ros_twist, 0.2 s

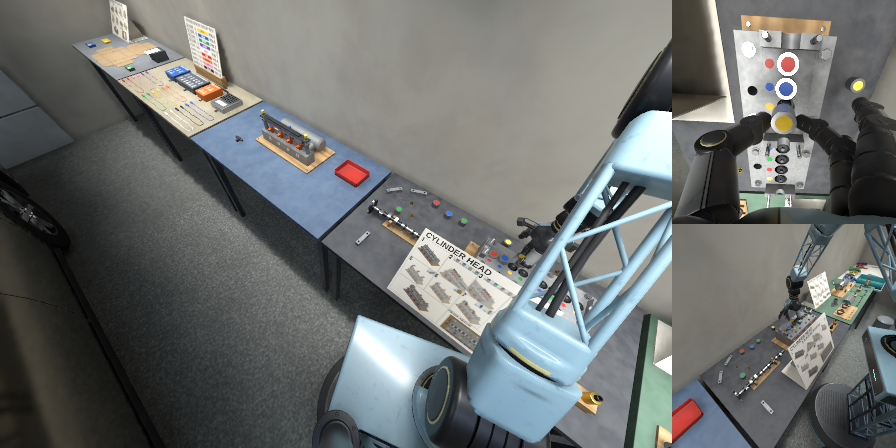R 606 -253 175, 0 0 -100, 93 -36 -1, 29, tips 0 -28 176, 30 97 176, 0 24 178, -30 94 176. Base. Camera 8 228 938, 54 20 -82, 35 -94 0

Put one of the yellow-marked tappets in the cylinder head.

twist: {linear: {x: 0.002, y: -0.040, z: -0.107}, angular: {x: 0.01, y: -0.03, z: -0.03}}
gripper: {position: 0.014}
thumb: {thumb_x: 0.000, thumb_y: 0.000, thumb_z: 0.000}
index: {index_x: 0.000, index_y: 0.000, index_z: 0.000}
middle: {middle_x: 0.000, middle_y: 0.000, middle_z: 0.000}
ring: {ring_x: 0.000, ring_y: 0.000, ring_z: 0.000}
cmd_vel: {linear: {x: 0.000, y: 0.000}, angular: {z: 0.00}}
